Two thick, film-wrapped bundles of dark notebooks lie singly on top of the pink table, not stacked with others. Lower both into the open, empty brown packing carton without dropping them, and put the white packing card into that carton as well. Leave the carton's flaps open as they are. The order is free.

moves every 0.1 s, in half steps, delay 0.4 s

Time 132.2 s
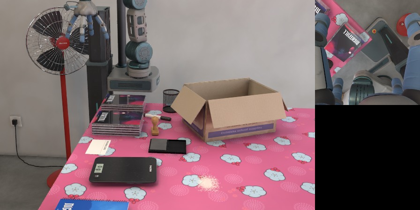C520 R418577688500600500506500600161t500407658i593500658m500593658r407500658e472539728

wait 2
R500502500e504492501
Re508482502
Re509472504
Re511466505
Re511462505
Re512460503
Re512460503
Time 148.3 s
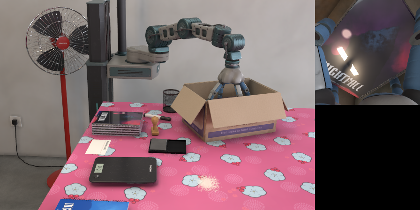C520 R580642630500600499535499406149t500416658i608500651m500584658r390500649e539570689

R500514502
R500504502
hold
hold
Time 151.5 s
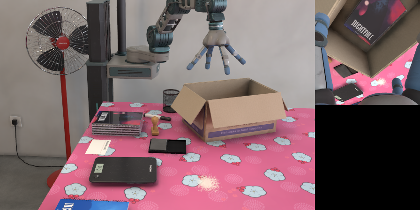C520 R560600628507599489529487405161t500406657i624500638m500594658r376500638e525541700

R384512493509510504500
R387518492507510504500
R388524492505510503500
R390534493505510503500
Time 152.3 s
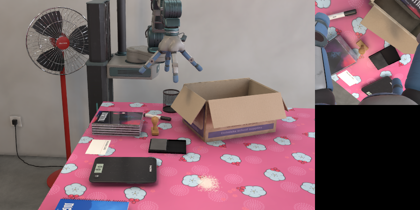C520 R513606625501600498516498401161t500406657i624500638m500594658r376500638e506536698

R403566494500510502500
R406570495500510502500
R412572496500510500500
R419576494500510500500
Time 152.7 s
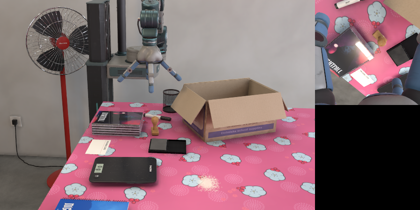C520 R488618623500600500507500400161t500406657i624500638m500594658r376500638e494538693

R425574495498510500500
R443562496498506501500
R461544498500504502500
R480524499
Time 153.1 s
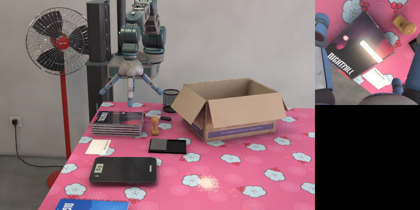C520 R470634622500600501500501400161t500406657i624500638m500594658r376500638e484544688

hold
hold
hold
hold
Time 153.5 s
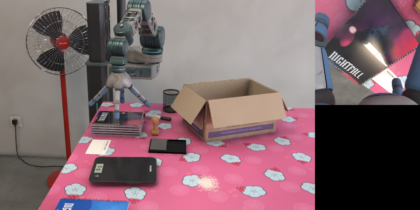C520 R461643622500600501497501400161t500406657i624500638m500594658r376500638e479548685

R500514494498502500500
R499528487498504500500
R499536489500504500500
R501536496
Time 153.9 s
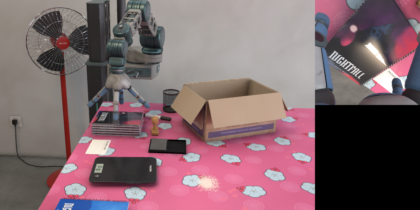C520 R460644622500600500497500400161t500406657i624500638m500594658r376500638e479548684

R500532500
R500528500
R500516500
R500506500
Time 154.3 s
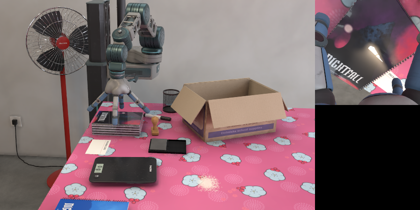C520 R460649620500600500495500400161t500406657i624500638m500594658r376500638e478551682

hold
hold
Rt500512500m500488500
hold
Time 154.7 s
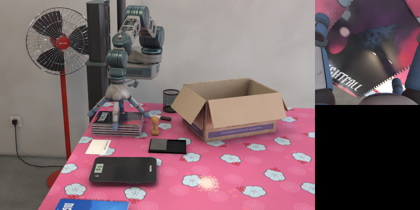C520 R460654620500600500494500400161t500406657i624500638m500594658r376500638e478554680

Rt500507500m500490499
Rt500496500m500498499
Rt500511503i499500501m500487504r502500501
Rt500524504i496500504m500470505r505500504
Rt500534503i493500506m500457503r507500506
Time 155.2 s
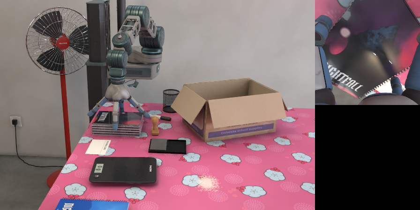C520 R460654620500600500494500400153t500413657i624500638m500585658r376500638e478554680

Rt500531503i493500506m500456502r507500505
Rt500529503i493500506m500455502r507500505
Ri493500505r507500505
Ri493500505r507500505
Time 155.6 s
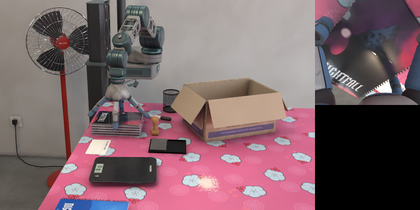C520 R460654620500600500494500400150t500415658i622500640m500583658r379500640e478554681

Ri494500504r507500505
Ri493500505r507500505
Ri493500504r507500504
R500498500
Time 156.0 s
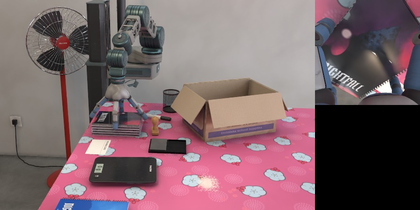C520 R460654620500600499494499400149t500416658i613500647m500583658r387500647e478554681

R500496500i498500501r507500504
R500494500i495500503r507500504
R500492500i493500504
R500488500
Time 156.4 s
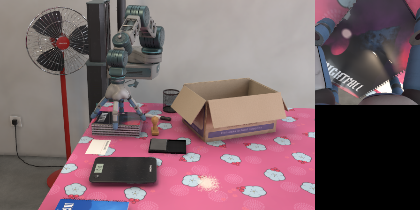C520 R460654620500600499494499400149t500416658i608500651m500584658r390500649e478554681

R500484500
R500478500
R500472500
R498466500
R498454500
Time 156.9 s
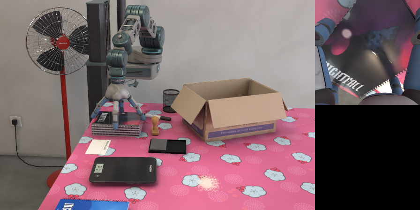C520 R460654620500600500494500400149t500416658i608500651m500584658r390500649e478553681

R500446502
R501440502
R501430502
R506416500
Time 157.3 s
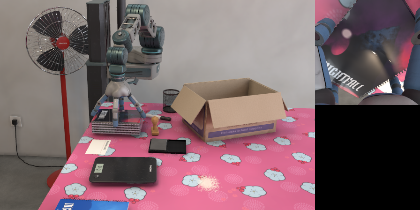C520 R460649619500600500494500400149t500416658i608500651m500584658r390500649e478551682

R518402502500498500500
R534394504500496500500
R556398506500494500500
R575408507500492500500
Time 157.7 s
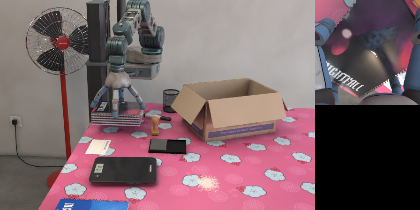C520 R460640620500600500495500400149t500416658i608500651m500584658r390500649e479547684

R593426509502488500500
R603442508500488500500
R609454509500488500500
R611460510500488500500
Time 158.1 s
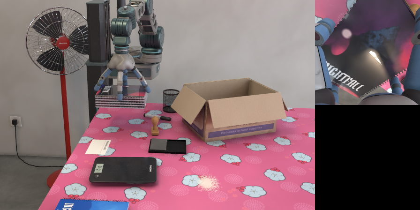C520 R467620620500600500497500400149t500416658i608500651m500584658r390500649e483540689

R613464512500486500500
R613466510499488498500
R613468512499488498500
R613470510496488499500
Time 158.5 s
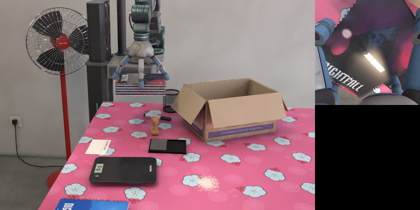C520 R487609622500600500505500400149t500416658i608500651m500584658r390500649e493537694

R613472510496488499500
R615474510495488497500
R613478512495488497500
R613482512493490496500
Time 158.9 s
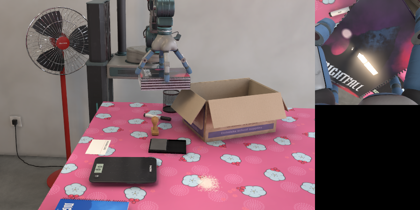C520 R511603624500600499513499401149t500416658i608500651m500584658r391500649e503536696

R615486510493490496500
R613488510491490494500
R611490511491490494500
R608490513491490494500
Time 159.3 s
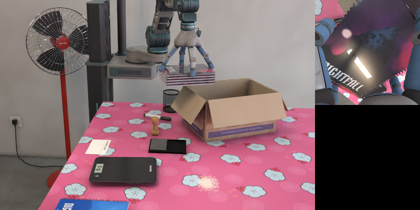C520 R535600626502600496522496402149t500416658i608500651m500584658r391500649e513538698

R600490511491490494500
R582492508491492494500
R558492506493494494500
R542490506
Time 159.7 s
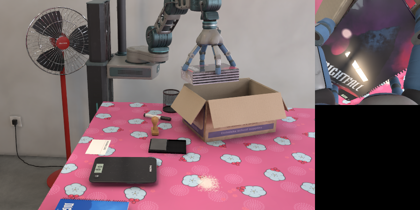C520 R561598628506599491529490405149t500416658i608500651m500584658r391500649e526544697

R520490503499498498500
hold
hold
hold
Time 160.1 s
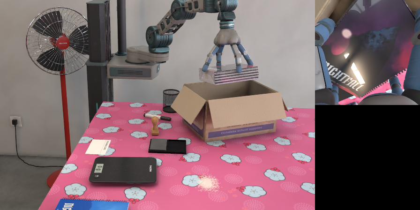C520 R577599630509599487533485407149t500416658i608500651m500584658r391500649e531547697

hold
R500490502498500500500
R498494501
R500510502501500502500
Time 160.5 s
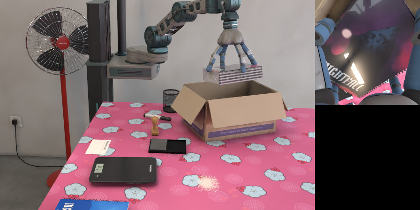C520 R580598630510599487534484407149t500416658i608500651m500584658r391500649e532549695

R498532501505500503500
R498552500509500506500
R496564499509500506500
R500574502509500506500
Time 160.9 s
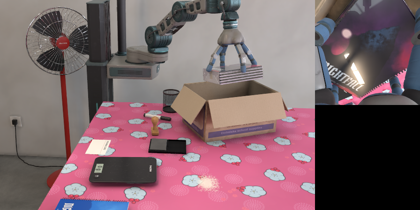C520 R580599629510599486534484407149t500416658i608500651m500584658r391500649e532549696

R498580501509500506500
R498578501509500506500
R500568500505500505500
R500554502503500503500
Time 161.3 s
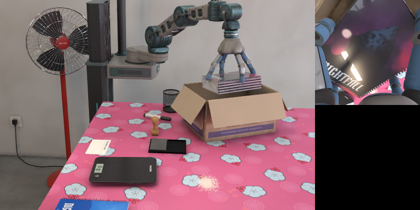C520 R580612629506600493534491407149t500416658i608500651m500584658r391500649e535557693

R500542502503500503500
R498530501
R498522500
R500516502500500500500
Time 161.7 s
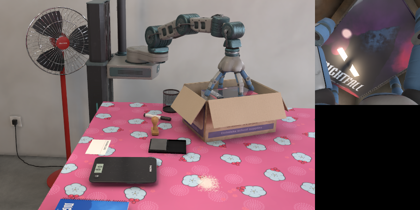C520 R579628629502600498535497406149t500416658i608500651m500584658r391500649e537564690

R499514504t500527503m500454502r507500504
R498506501
hold
R498496501502500500500
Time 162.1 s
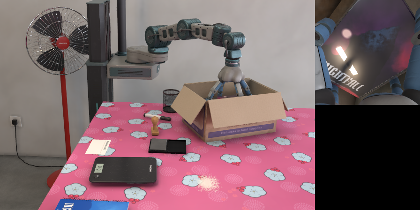C520 R579637629500600499535499406149t500416658i608500651m500584658r391500649e538569689

hold
hold
hold
R500504502t500514503i497500502m500476504r504500502
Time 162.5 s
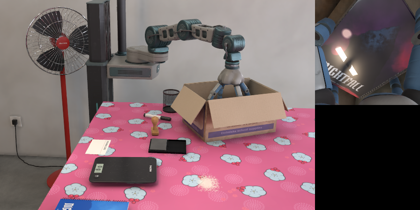C520 R579639629500600499535499406149t500416658i607500651m500584658r390500649e538569689

Rt500499500i501500500m500499500r501500500
Rt500498500i499500500m500502500r501500500
Rt500496500i499500500m500504500r500500501
Rt500494501i504500497m500506501r497500498
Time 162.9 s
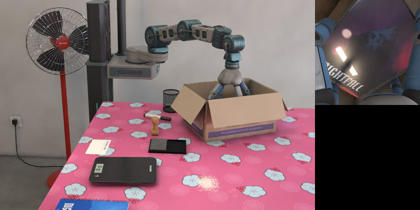C520 R579639629500600499535499406149t500416658i608500651m500584658r390500649e538570689

Rt500493500i509500493m500507500r495500497
Ri513500490r493500495
Ri511500491m500502499r491500493
Rr491500493
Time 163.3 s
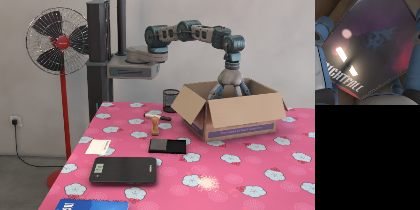C520 R579640629500600500535500406157t500412658i609500650m500588658r389500648e538571689

Ri504500497
R500484500
R500456500497500497500
R500424502495500497500
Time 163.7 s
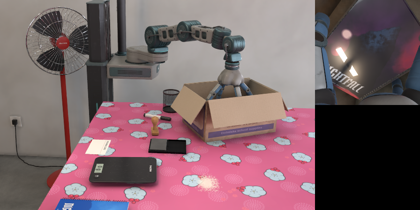C520 R579640629500600500535500406161t500406658i621500641m500594658r381500642e538571689

R499400504493500496500
R498388501491500494500
R494384500488500491500
R472400495489500493500
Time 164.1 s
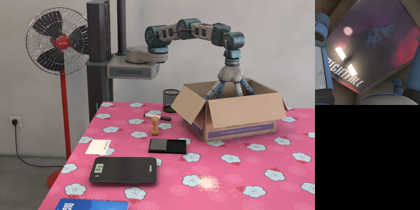C520 R579632629502600498535498406161t500406657i624500638m500593657r376500638e537565690

R438430482496502499500
R409466469501504502500
R392492462505506503500
R389504466507506506500
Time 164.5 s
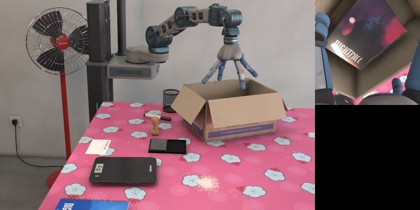C520 R579611629507599491535489407161t500406657i624500638m500593657r376500638e535555694

R389510466507506506500
R389514466505504503500e454508476
R387514465503504503500e456506479
R389514466500504502500e455498489
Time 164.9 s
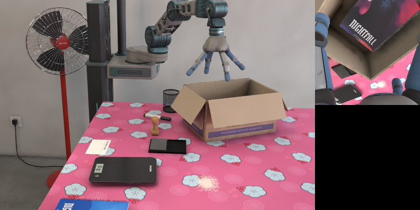C520 R560605623505600492532491406161t500406657i624500638m500593657r376500638e526548693

R389516464494506500500e455490497
R389520466490506498500e451488506
R390520468486504499500
R390522468482504499500
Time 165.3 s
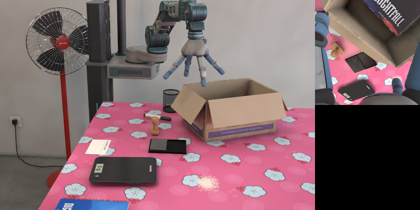C520 R537608616502600495529495405161t500406657i624500638m500593657r376500638e516549688

R392526469480504499500
R392526469477506500500
R390526468475506500500
R392526469475504502500
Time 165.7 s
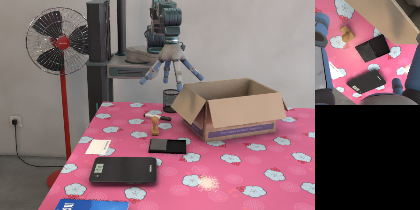C520 R511613607503599485526485405161t500406657i624500638m500593657r376500638e503546689

R392526469476504504500
R392528469478506505500
R392528469476506504500
R390528468476506504500
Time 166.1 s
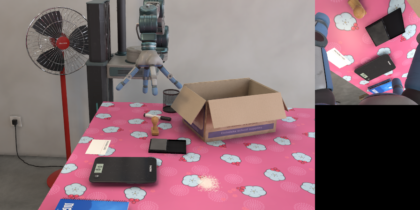C520 R488618600503595469523469408161t500406657i624500638m500593657r376500638e494544691

R393526467477504502500
R393528467477504500500
R389528468476504496500e430536491
R390530468477502494500e423546487
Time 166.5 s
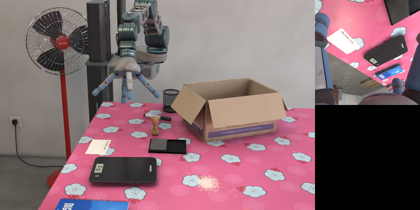C520 R465624593499589454520455413161t500406657i624500638m500593657r376500638e484546690

R393534467478502497500
R399542468482502498500
R406550470487500501500
R420548474
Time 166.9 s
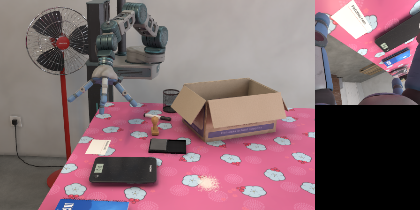C520 R443629585499581441517442420161t500406657i624500638m500593657r376500638e470554686

R441542481496500501500
R466526487
R489512495498500501500
hold
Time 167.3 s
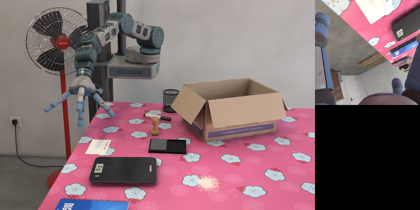C520 R423639579499575434517435426161t500406657i624500638m500593657r376500638e454565681

hold
hold
Rt500501499
Rt500511503
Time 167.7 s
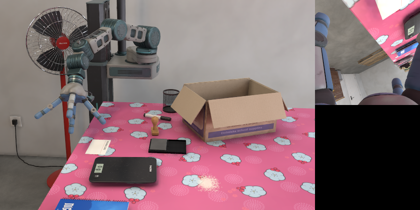C520 R419642577498574433517434427161t500406657i624500638m500593657r376500638e451569680

Rt500527507
Rt500527506
Rt500528504
Rt500528500
Rt500527498
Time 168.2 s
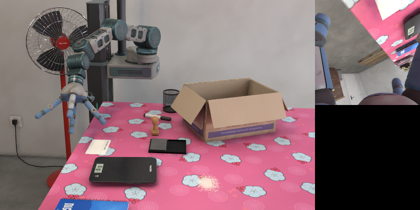C520 R419642577498574433517434427161t500409658i624500638m500593657r376500638e451569680

Rt500527496
Rt500526493
Rt500525491
Rt500524489
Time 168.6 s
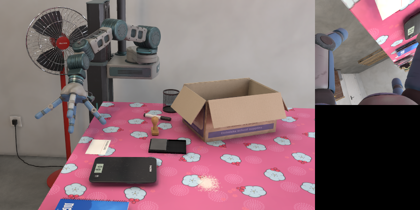C520 R419642577498574433517434427126t500449664i624500638m500593657r376500638e451569680

Rt500523487
Rt500521485
R500514500t500518486
R500542500t500515488
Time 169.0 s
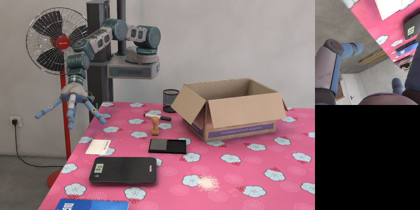C520 R419642577498574433517434427093t500482656i624500638m500593657r376500638e451569680

R500566500t500513490
R498574500t500512491
R498568500t500512490
R500556500t500511489
